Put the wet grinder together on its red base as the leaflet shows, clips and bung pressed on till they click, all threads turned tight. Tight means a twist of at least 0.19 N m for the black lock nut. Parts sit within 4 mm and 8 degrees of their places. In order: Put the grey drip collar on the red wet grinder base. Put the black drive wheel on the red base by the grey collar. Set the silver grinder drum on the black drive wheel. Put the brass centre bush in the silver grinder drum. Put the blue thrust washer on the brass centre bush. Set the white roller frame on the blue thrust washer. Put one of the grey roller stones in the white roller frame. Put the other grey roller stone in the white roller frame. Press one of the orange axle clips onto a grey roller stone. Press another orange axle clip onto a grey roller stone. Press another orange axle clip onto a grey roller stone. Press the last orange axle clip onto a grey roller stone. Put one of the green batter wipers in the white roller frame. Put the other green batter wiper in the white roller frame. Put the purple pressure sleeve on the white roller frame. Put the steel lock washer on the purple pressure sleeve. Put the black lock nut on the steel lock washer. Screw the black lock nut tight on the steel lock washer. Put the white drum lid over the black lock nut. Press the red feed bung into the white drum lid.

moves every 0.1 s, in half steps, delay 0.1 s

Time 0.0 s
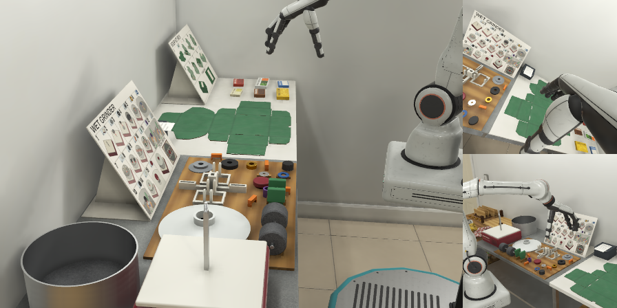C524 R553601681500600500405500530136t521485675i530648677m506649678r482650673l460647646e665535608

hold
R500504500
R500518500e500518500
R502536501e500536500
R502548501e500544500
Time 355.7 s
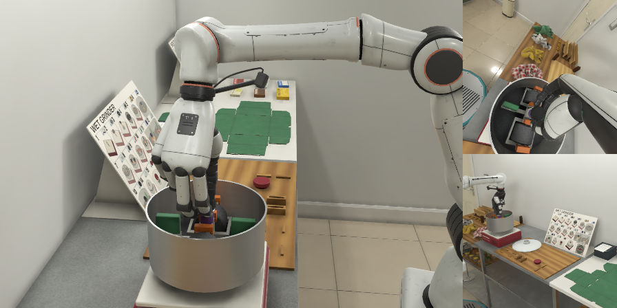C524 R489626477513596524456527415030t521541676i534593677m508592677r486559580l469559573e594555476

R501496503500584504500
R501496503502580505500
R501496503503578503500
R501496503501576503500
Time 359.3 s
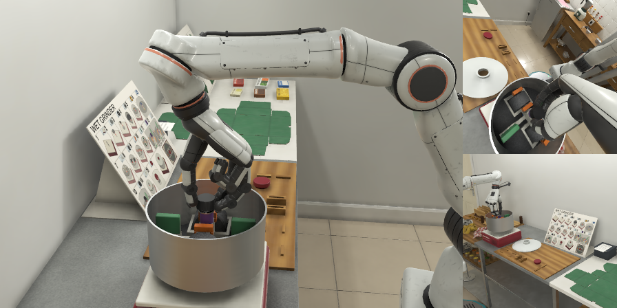C524 R490626477476597494593525528029t522541676i533592677m508590677r486561579l469560572e579561469

R502498501497528501500
R504498502497530501500
R504498502499528502500
R504498502499522502500
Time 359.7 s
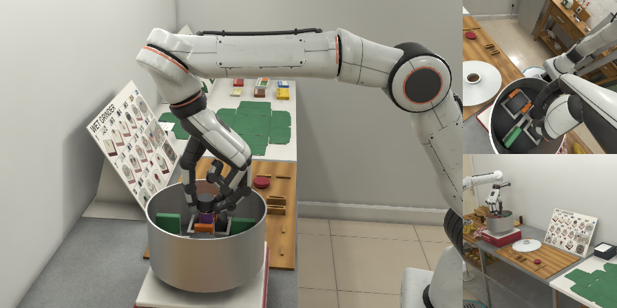C524 R490626477475597498596525511029t518541676i533592677m508591677r486561579l469560572e578562470

R503498503497518501500t513521494m500493498
hold
hold
hold
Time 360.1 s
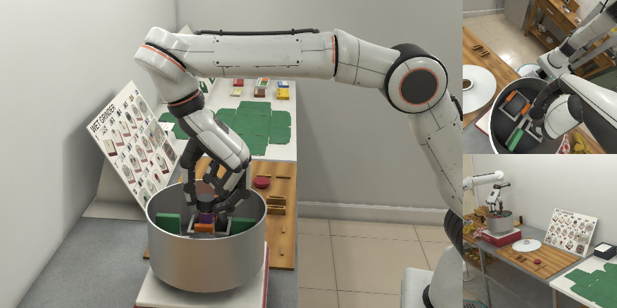C524 R490626477475597500597525502030t523541676i534592677m508591677r486561579l469560572e577563471

Rt505517495i498493498m500495498
Rt501506499i499498500m500498500
Rt500499500i500501500m500501500
Rt500499500i500501500m500501500
Rt501499500i500502500m500502500
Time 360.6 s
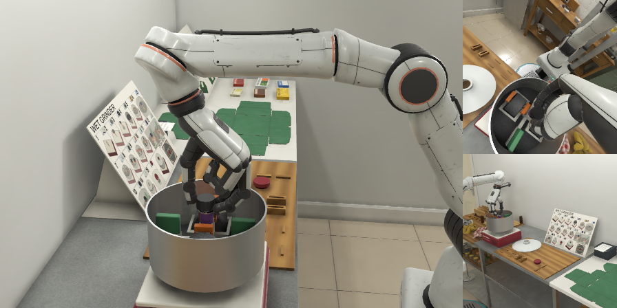C524 R490626477475597500597525501033t523539677i534593677m508592677r486561579l469560572e577563471

Rt501498500i500503500m500502500
R502498501t501497500i500503500m500503500
Rm500503500
Rt500498500i500499500r500499501l500499501
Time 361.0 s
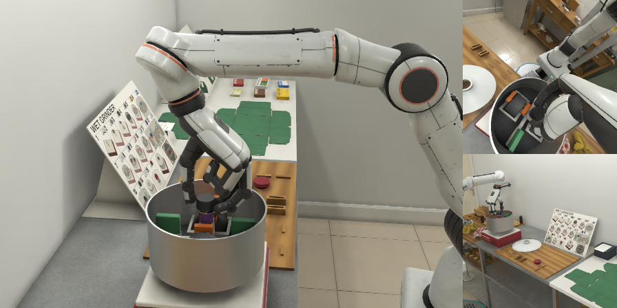C524 R490626477475597500597525501039t524536677i534596677m508595677r486561579l469560572e577563471

Rt499499500i500500501m501501500r500498506l501498505
Rt498499500i500501500m501501500r500498505l500498504
Rt498500500i500502500r500498509l501498507
Rm500501501
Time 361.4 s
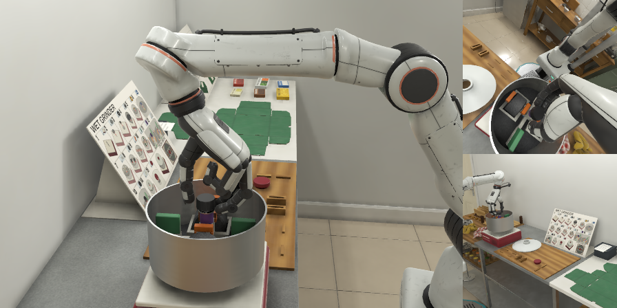C524 R490626477475597500597525501041t522535677i534597678m509597677r486558584l469557576e577563471

Rr500499506l501500504
R504498502500494500500l500500502
R504498502500486500500r500500503l500500502
R503498503500474500500l500500502
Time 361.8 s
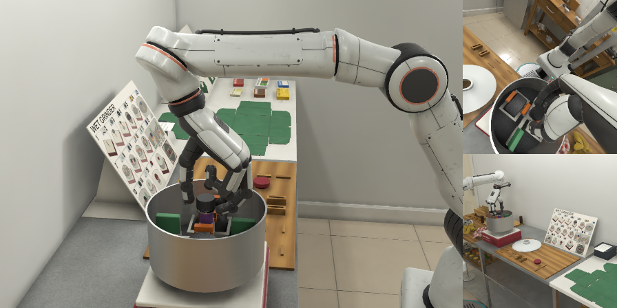C524 R490626477475597499597525504042t522535677i534598678m509598678r486557592l469556582e578562471

R503498503500464500500l501500502
R503498503500460500500r500500501
R501498503502462501500l501499501
R502498501502472501500
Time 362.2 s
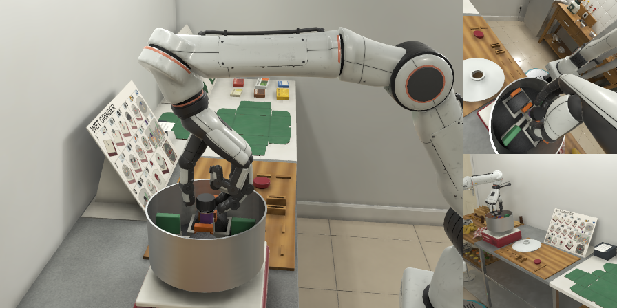C524 R490626478476597492592525529042t522535677i534598678m509598678r486557594l470556584e580561469

R504498502500484500500
R504498502500492500500
hold
hold
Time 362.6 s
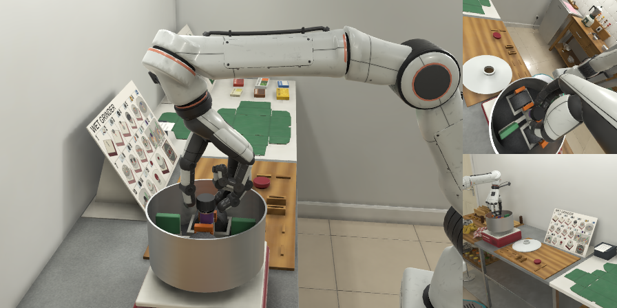C524 R490626477477597490588525540042t522535677i534598678m509598678r486557594l470555584e581560469

Rt500505500i500496500m500494499
hold
Ri500496500m500495500
Rt499499500i500496500m500496500
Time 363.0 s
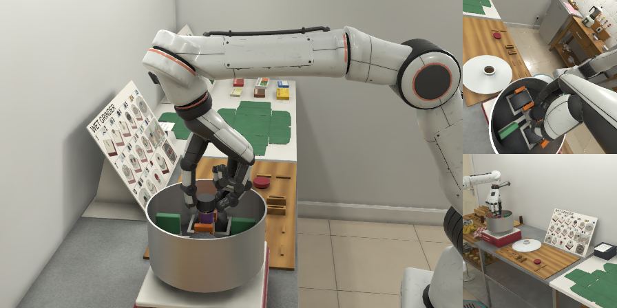C524 R490626477477597490588525540034t522539677i534594678m509593678r486557594l470555584e581560469

Rt499500500i500501500m500501500
Rt500509498i499497499m500497499r500500498l500500499
Rt501518496i499493498m500493497r500500496l500500496
Rt502522494i499490497m500490496r500500496l501501496
R502498501500504500500r500500496l501501496
R504498502499514502500t502521494i499489498m499490497r500500496l501501496
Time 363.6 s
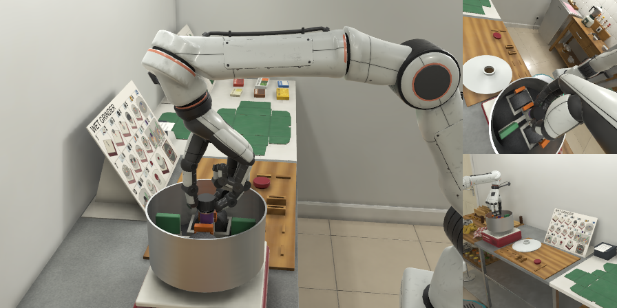C524 R490626477477597490588525540030t521541676i534593677m509591677r486557590l470556580e581561469

R504498502499526502500r500500496
R504498500500538500500r500501496l500501497
R503498499500544500500r500501496l500501497
R503498499499544502500t507521494i498492497r500501496l500501497
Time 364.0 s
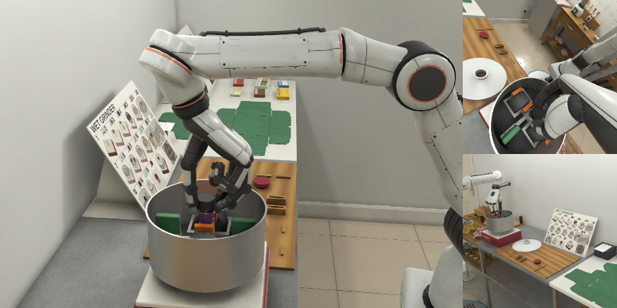C524 R490626477475597496595525519029t517541676i535591678m508591677r486557585l470557576e578562470

R503498499497540501500
R503498499497536501500t512521495m500489496r499501497l500501498
R502498501498536504500
R503498503498536504500
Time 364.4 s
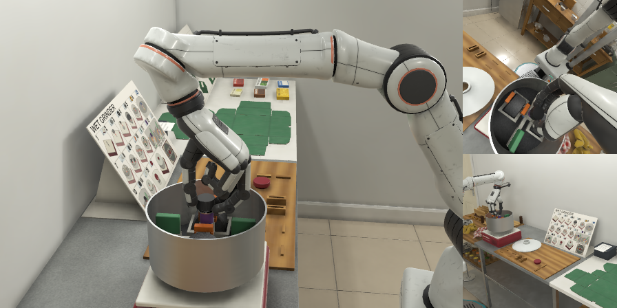C524 R490626477475597503596525491028t514542676i535592677m508590677r486558581l469559573e577563471

R503498503499534502500t515521495i497490498m500492497r500502499
R503498503497534501500
R502498501497536503500
R501498503498536504500t514522494i497490497r499502499
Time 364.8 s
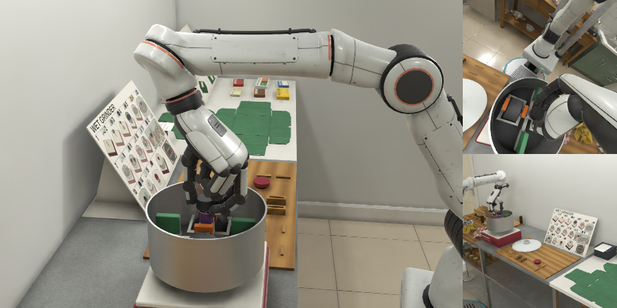C524 R490626477477597509591525467028t516541676i534592678m509589677r486560580l469559573e576563473

R504498506499532502500
R504498506499524502500
R503498508499516502500t516522494m500495498
hold
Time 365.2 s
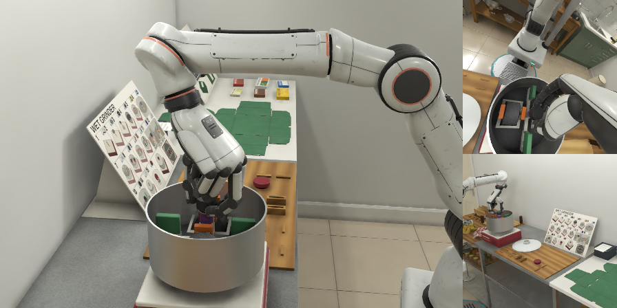C524 R490626476479597514583525450027t515542676i534591677m509588676r485561579l469559572e576563473

R505498509t518522494i498490497
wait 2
Rt509511498i499495499m500497499
Rt499500500i500500501m500499500l500500501
Rt500499500i500501500m500501500l500500501
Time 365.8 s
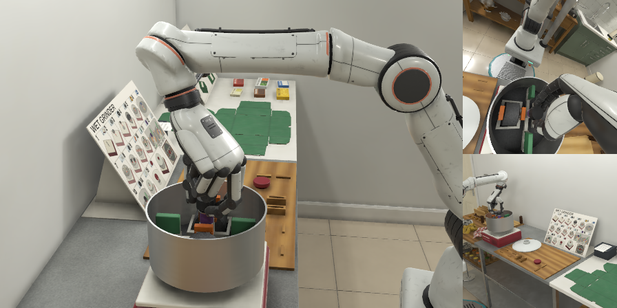C524 R490626476479597514582525448028t515541676i534592678m509588676r485561579l469559572e576563474

R503498508501502503500t501499500i500502500m500502500l501500500
Rt502499500i500502500m500502500l501500500
Rt502498500i500503500m500502500
Rt504495500i500505500m500506500r501497504l501498503
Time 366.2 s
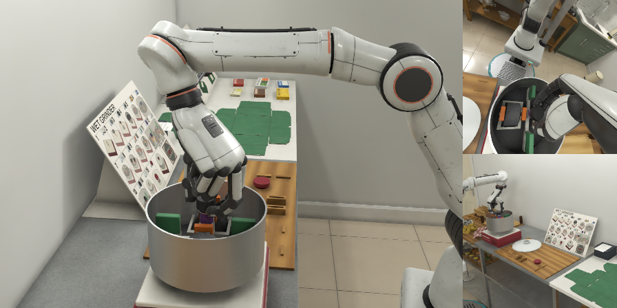C524 R490626477479597514581526448033t514538676i534594678m509592677r485561579l469559573e577563474

Rt506495500i500504500m500507501r500498504l501497505
R504498502t505498500i500501500m500506501r500497509l501498508
Rm500502501r500499506l501499506
Rl501499505
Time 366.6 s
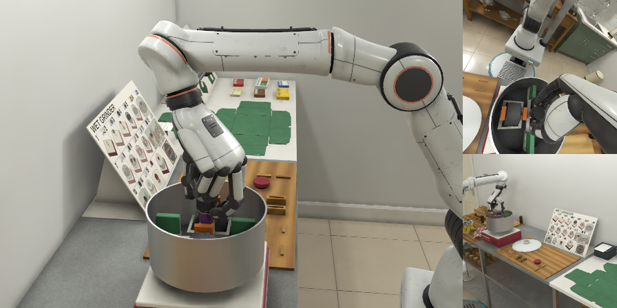C524 R490626478478597514581526448043t520534676i534598678m509599678r486558587l469556580e577563474

Rm500499500r500500503l500500502
Rt501500500i500501500r500500503l500500503
Rr500500503
Rr500500503
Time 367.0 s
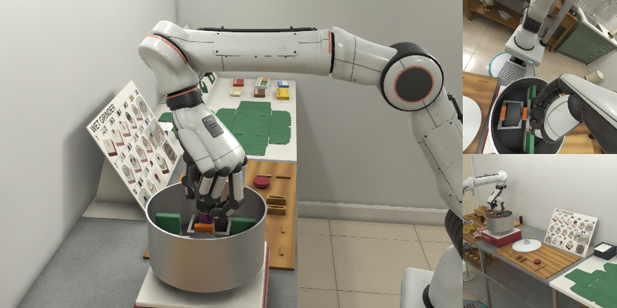C524 R490626477478597514581526448042t521535676i534598678m509598678r486558591l469556584e577563474

R504496502500496500500t500494500i500506500m500506500r500499502
R504492502500486500500t500488500i500512500m500512500
R504488502500476500500t500488500i500512500m500512500
R504486502500468500500
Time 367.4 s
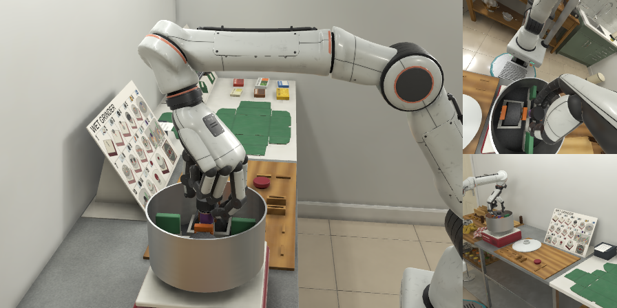C524 R490625477477597513585526454060t521526676i534607678m509607678r486557594l469556585e577563473

R503486503500464500500m500503500
R503484503500462500500
R504484502501464498500
R504484502503464499500
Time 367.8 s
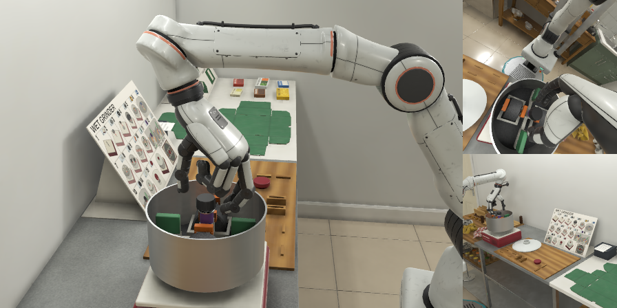C524 R490622478474596505594526479069t521521676i534612678m509612678r486557594l469556585e577563472

R501486503503464499500
R501486503500462500500
R503486503500464500500
R503484503503464499500
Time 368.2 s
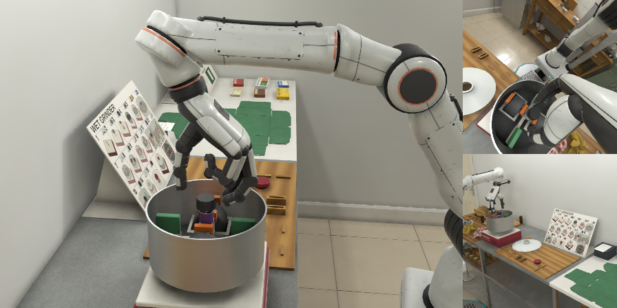C524 R490619477474597498596526506070t521521676i534612678m509612678r486557594l469556585e578562471

R504484502503464499500
R502486501500464500500
R503484503500464500500
R502482505500464500500
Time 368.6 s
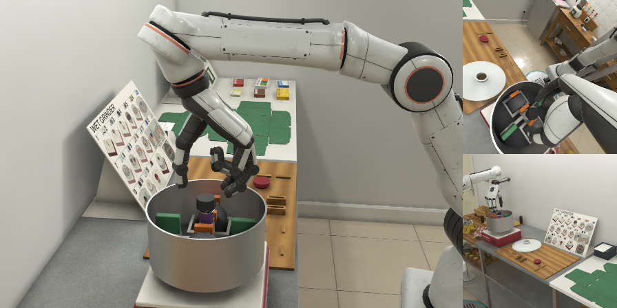C524 R490616477476597491591526533070t521521676i534612678m509612678r486557594l469556585e580561469

R500486509500464500500
R500490520503464499500
R499498541503468497500
R496508571505476494500
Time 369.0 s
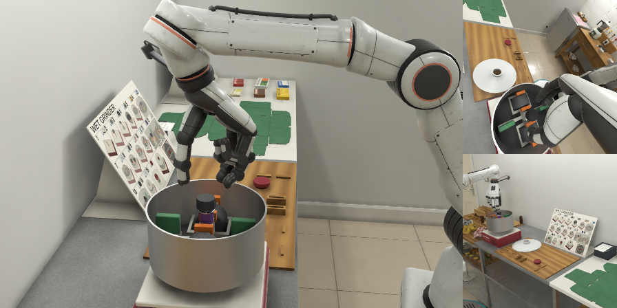C524 R490613480480597485578525557070t521521676i534612678m509612678r486557594l469556585e582560470

R492516593508484493500
R492522602508490493500
R493526605510494493500
R491526606510498493500
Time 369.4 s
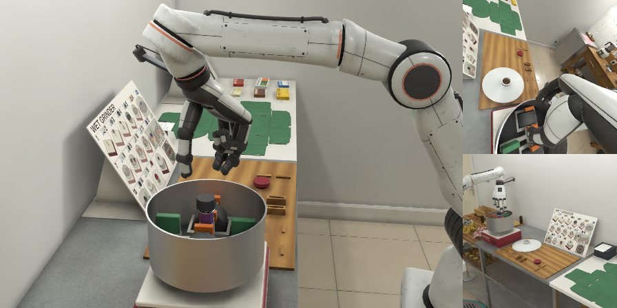C524 R488618500488598487572517567070t521521676i534612678m509612678r486557594l469556585e578563475

R492528602510500493500
R492534602510500493500
R492544598510502493500
R493554591510502493500
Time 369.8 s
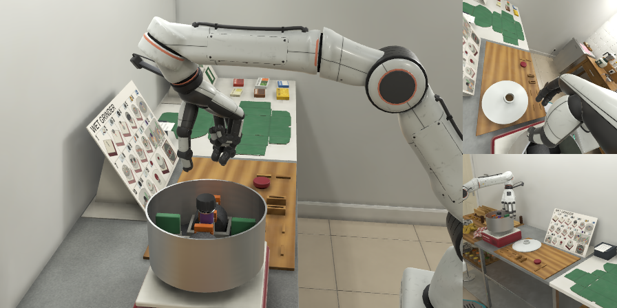C524 R487625523494600493572509569070t521521676i534612678m509612678r486557594l469556585e570568482

R494566581509500495500
R495576568508500497500
R496588556507502499500
R498596543507502499500
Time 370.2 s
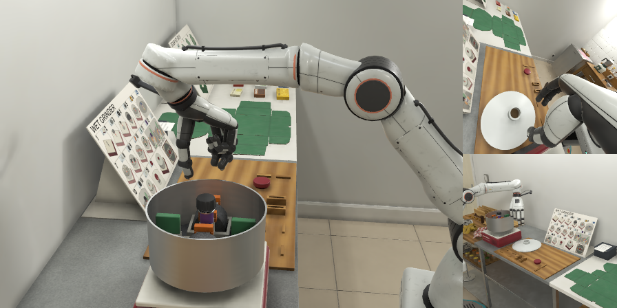C524 R486641540500600497573502569070t521521676i534612678m509612678r486557594l469556585e565574487

R498598532
R500596520
R500578509
R501554503
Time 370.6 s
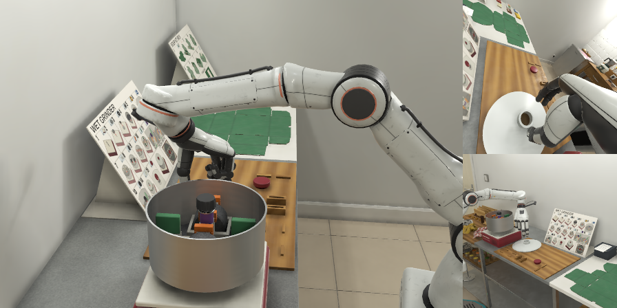C524 R486662547501600499573500568070t521521676i534612678m509612678r486557594l469556585e561578490

R502528501502500501500
R503510499
hold
hold
